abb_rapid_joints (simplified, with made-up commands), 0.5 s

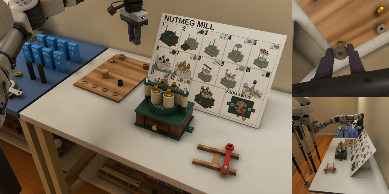R joints -19 107 92 66 73 95 -15, 844 -159 151, 0 0 -100, 53 85 0, 27. Torso joints 605. Base. Camera -114 -543 645, 75 27 -60, 33 -95 -1
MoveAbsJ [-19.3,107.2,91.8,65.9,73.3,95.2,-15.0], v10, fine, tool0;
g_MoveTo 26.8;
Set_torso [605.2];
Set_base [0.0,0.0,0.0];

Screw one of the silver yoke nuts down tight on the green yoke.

MoveAbsJ [-17.3,113.6,89.5,74.5,67.5,96.5,-43.3], v300, fine, tool0;
g_MoveTo 0.2;
